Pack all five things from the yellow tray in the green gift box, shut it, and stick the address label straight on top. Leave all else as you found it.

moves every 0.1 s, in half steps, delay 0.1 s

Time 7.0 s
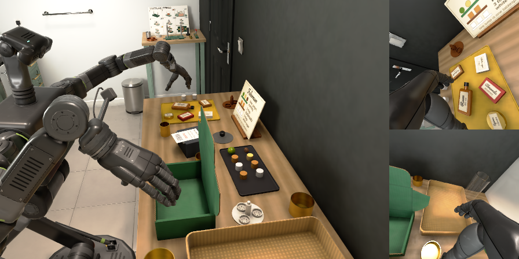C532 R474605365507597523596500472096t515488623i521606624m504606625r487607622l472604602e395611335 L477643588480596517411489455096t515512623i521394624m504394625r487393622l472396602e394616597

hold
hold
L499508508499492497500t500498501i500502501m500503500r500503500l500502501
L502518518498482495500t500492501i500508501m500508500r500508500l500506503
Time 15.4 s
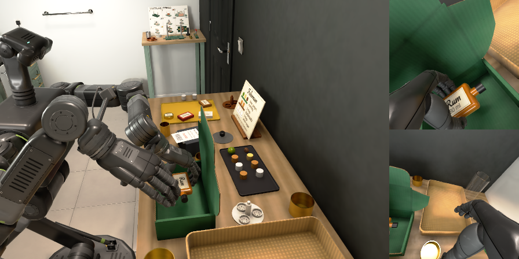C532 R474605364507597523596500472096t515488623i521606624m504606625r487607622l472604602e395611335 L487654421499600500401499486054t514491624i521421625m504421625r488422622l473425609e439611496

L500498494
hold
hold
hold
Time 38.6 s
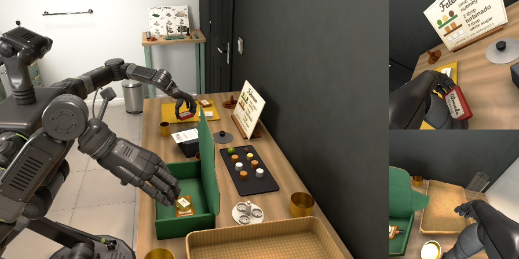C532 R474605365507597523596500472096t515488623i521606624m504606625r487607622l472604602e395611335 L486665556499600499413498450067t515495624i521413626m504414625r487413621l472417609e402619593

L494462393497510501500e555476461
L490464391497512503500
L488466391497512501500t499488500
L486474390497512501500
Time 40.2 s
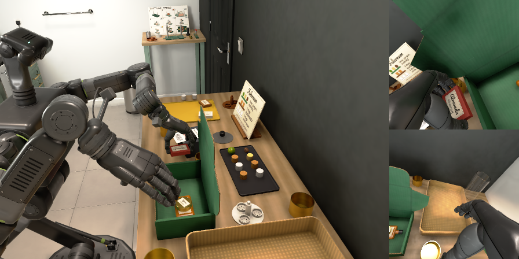C532 R474605364507597523596500472096t515488623i521606624m504606625r487607622l472604602e395612335 L484653465498600499403497477067t515495624i521413626m504414625r487413621l472417609e442608537

L504504399501510498500e505498401
L504506422499510497500
L503506448499510497500
L500506477499508497500
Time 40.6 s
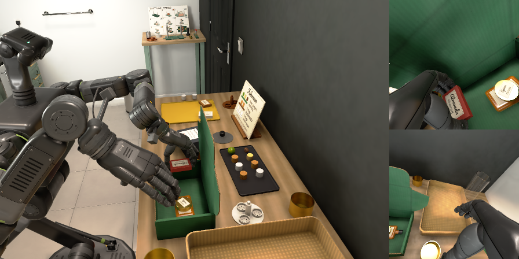C532 R474605364507597523596500472096t515488623i521606624m504606625r487607622l472604602e395611335 L485654444499600500401499484067t515495624i521413626m504414625r487413621l472417609e443608519

hold
hold
L497496503
hold
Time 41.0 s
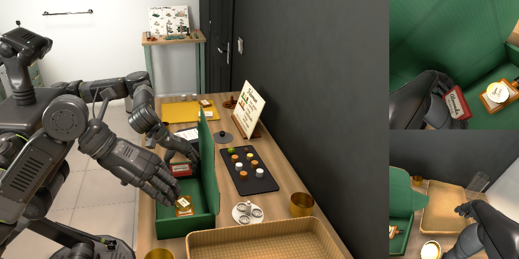C532 R474605365507597523596500472096t515488623i521606624m504606625r487607622l472604602e395611335 L485655441500600500401500487067t515495624i521413626m504414625r487413621l472417609e443609516

hold
hold
hold
L498498506
hold
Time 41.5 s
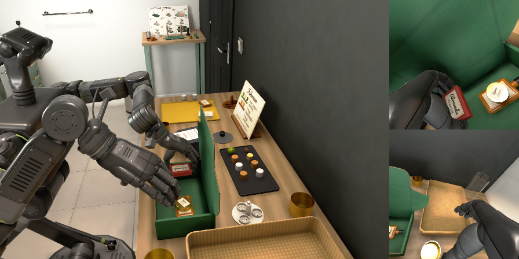C532 R474605364507597523596500472096t515488623i521606624m504606625r487607622l472604602e395611335 L485655441500600500401500487067t515495624i521413626m504414625r487413621l472417609e443609516

hold
L497496501
hold
L496508500
L493530502
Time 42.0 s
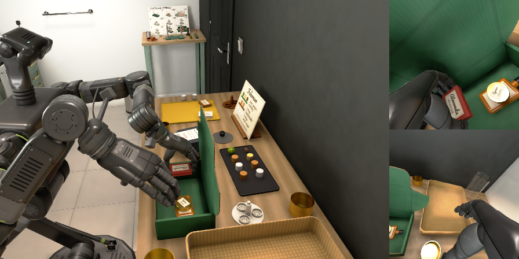C532 R474605364507597523596500472096t515488623i521606624m504606625r487607622l472604602e395611335 L485655441500600500401500487067t515495624i521413626m504414625r487413621l472417609e443609517

L492550503
L496560505
L497566503
L497568501e502532494
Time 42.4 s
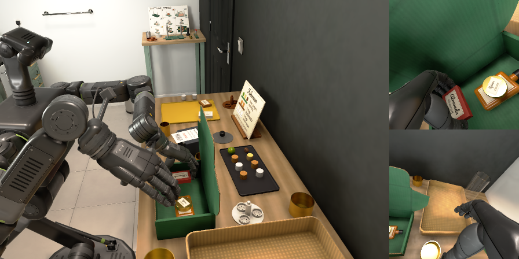C532 R474605364507597523596500472096t515488623i521606624m504606625r487607622l472604602e395611335 L484666441500600500401500487067t515495624i521413626m504414625r487413621l472417609e444614517

L497560501
L497546501
L499528502
hold
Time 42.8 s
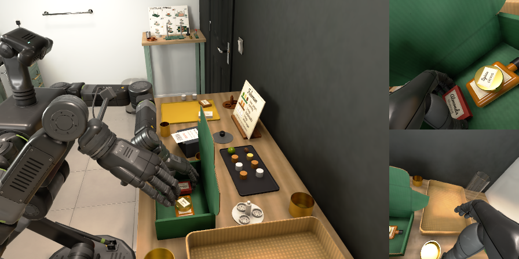C532 R474605364507597523596500472096t515488623i521606624m504606625r487607622l472604602e395612335 L484677441500600500401500487067t515495624i521413626m504414625r487413621l472417609e444620517

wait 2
Lt500490500i500505500m500504499
L497496503t500497500i500502500m500501500r500501500
L497494503t500501500i500499500m500499500r500499500l500499500
Lt500501500i500498500m500498500r500498500l500498500
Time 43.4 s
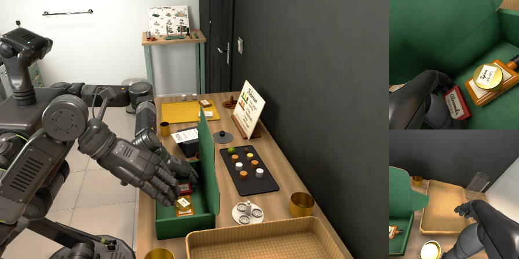C532 R474605364507597523596500472096t515488623i521606624m504606625r487607622l472604602e395612335 L484678441500600500401500487068t515496624i521413626m504413625r487413622l472417609e444621517

L499494502t500501500i500498500m500498500r500497500l500497500
L499492502t500502500i500498500m500497500r500497500l500497500
L497478501503498499500t500504500i500496500m500495500r500494500l500495500
L497460503t500503500i500496500l500492498
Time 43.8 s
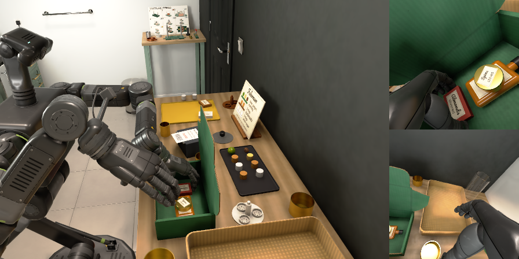C532 R474605364507597523596500472096t515488623i521606624m504606625r487607622l472604602e395612335 L484677442500600500401500487073t515499624i521411626m504410625r487410622l472413609e444621517

L496432511502498501500t500501500r500497500
L495414524504498501500e498450512
L493408542506498502500t500499500e496444528
L491416558507498505500e495450536
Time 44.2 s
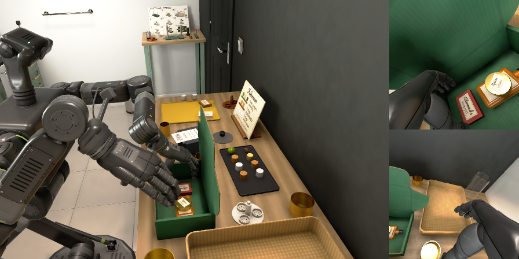C532 R474605364507597523596500472096t515488623i521606624m504606625r487607622l472604602e395612335 L484663444500600502401500485079t515501624i521407626m504407625r487406622l472406607e444615518

L491428580507496505500e493460559
L490442593507496505500e490464567
L493458604509496505500
L493468609509496505500
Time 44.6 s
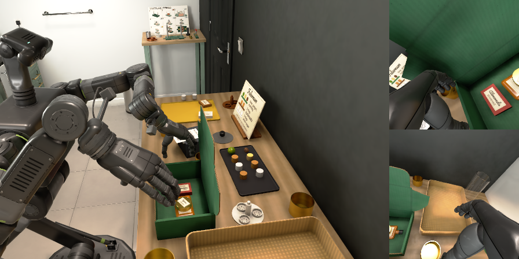C532 R474605364507597523596500472096t515488623i521606624m504606625r487607622l472604602e395612335 L482650461497600507401498483078t515500624i521407626m504407625r487406622l472406607e443606529

L497482610507496503500
L498492613507496503500
L502500614507498503500e470498585
L504506613506498502500
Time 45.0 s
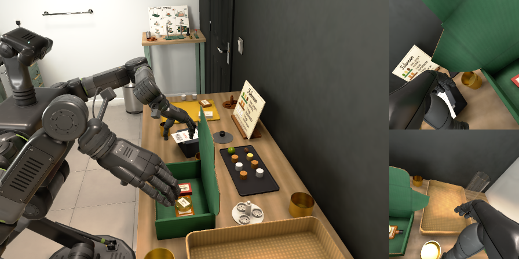C532 R474605364507597523596500472096t515488623i521606624m504606625r487607622l472604602e395612335 L482647483494599512402497480078t515500624i521407626m504407625r487406622l472406607e439604547

L506510614506496502500
L509516612506496502500
L513516612504496500500
L514520610504496500500
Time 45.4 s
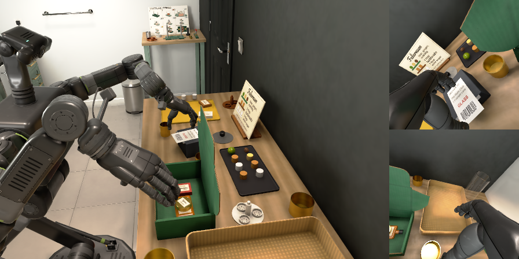C532 R474605364507597523596500472096t515488623i521606624m504606625r487607622l472604602e394611335 L484650505493599516402496478078t515500624i521407626m504407625r487406622l472406607e431606563

L514522610505496498500e454516564
L515522608e452512559
L518522610503496497500
L520520610503496499500
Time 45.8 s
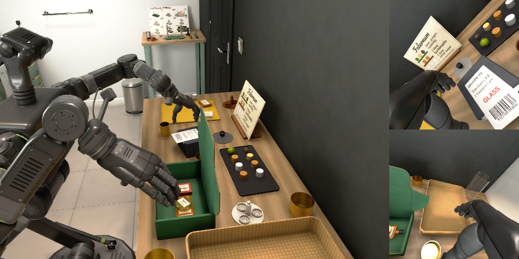C532 R474605364507597523596500472096t515488623i521606624m504606625r487607622l472604602e395612335 L487655527493598518403498476078t515500624i521407626m504407625r487406622l472406607e422610577

L520524610504496500500
L521522608504496500500
L523520609505496498500e463510531
L523518607503494497500
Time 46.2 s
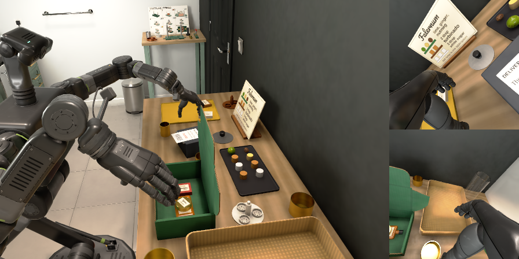C532 R474605365507597523596500472096t515488623i521606624m504606625r487607622l472604602e395611335 L492659549493598520404498473078t515500624i521407626m504407625r487406622l472406607e413614585

L525516610503494499500
L525516610503496499500
L525512608504496500500
L525510608504494500500
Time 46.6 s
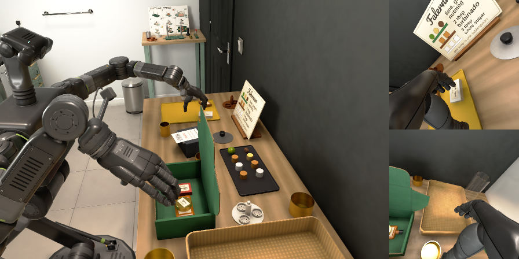C532 R474605365507597523596500472096t515488623i521606624m504606625r487607622l472604602e395612335 L498663571493597522405500470078t515500624i521407626m504407625r487406622l472406607e408616590

L528506607504494500500e497500501
L527506609504496500500
L528504607504496500500
L528506607506494500500
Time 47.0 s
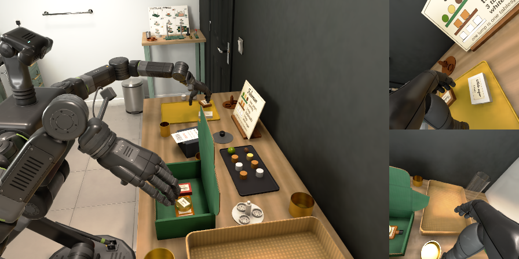C532 R474605365507597523596500472096t515488623i521606624m504606625r487607622l472604602e395612335 L504665593491597524406500467078t515500624i521407626m504407625r487406622l472406607e407617590

L529504603506494500500
L526506595506494502500
L522508572504494501500
L513510550504496500500
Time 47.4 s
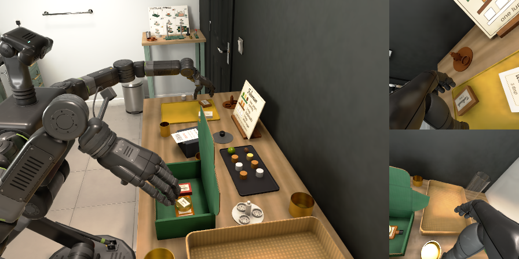C532 R474605365507597523596500472096t515488623i521606624m504606625r487607622l472604602e395612335 L509667614488596527407499463078t515500624i521407626m504407625r487406622l472406607e413619586

L506506524504498500500
hold
hold
hold
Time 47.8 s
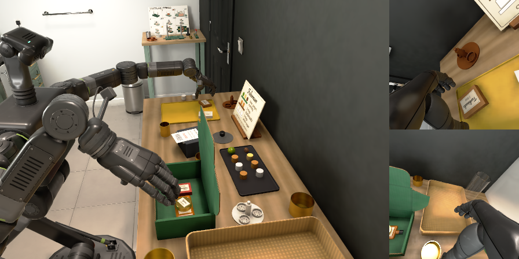C532 R474605365507597523596500472096t515488623i521606624m504606625r487607622l472604602e395612335 L511668618488595529408500461078t515500624i521407626m504407625r487406622l472406607e416620583

hold
hold
hold
L501498498
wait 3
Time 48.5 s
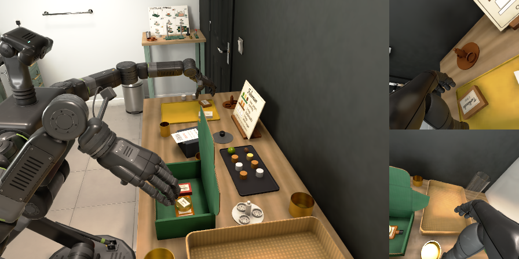C532 R474605365507597523596500472096t515488623i521606624m504606625r487607622l472604602e395612335 L511668618488595529408500461078t515500624i521407626m504407625r487406622l472406607e417620583

L501518498t500496500i500502500m500503500r500503500l501507502
L503538497t500494500i500504500m500505500r500505500
L503548497t500494500i500504500m500505500r500505500e507514492
L501542498t500495500i500504500m500505500r500505500
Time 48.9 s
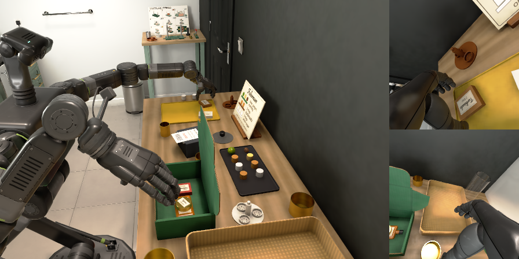C532 R474605365507597523596500472096t515488623i521606624m504606625r487607622l472604602e395612335 L512672618488595529408500461073t515497624i521409626m504409625r487409622l473411609e417622582

L498524499i500504500
Lt500495500i500502500m500501500
Lt500490500i500504500m500502500r500501500
L498498499t500500501i500501500m500501500
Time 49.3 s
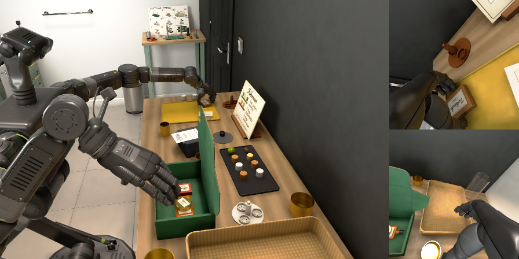C532 R474605365507597523596500472096t515488623i521606624m504606625r487607622l472604602e395611335 L512678618488595529408500461063t515492624i521414626m504414625r487413622l473412609e418623582

Lt500503500
Lt500497500i500504500m500505500r500505500l500505500
Lt500497500
Lt500496500i500505500m500505500r500505500l500504500
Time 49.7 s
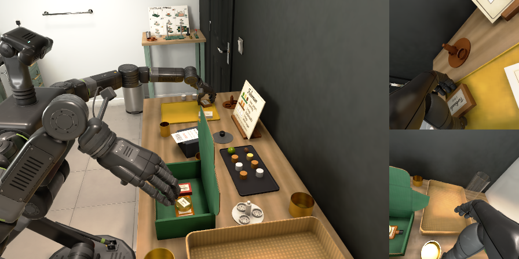C532 R474605365507597523596500472096t515488623i521606624m504606625r487607622l472604602e395612335 L512678618488595529408500461059t515490624i521416626m504416625r487415622l473414609e418623582

Lt500496500i500505500m500505500r500505500l500504500
Li500505500m500505500r500505500l500504500
Lt500496500i500505500m500505500r500505500l500504500
Lt500499500i500501500m500501500r500506500l500505500
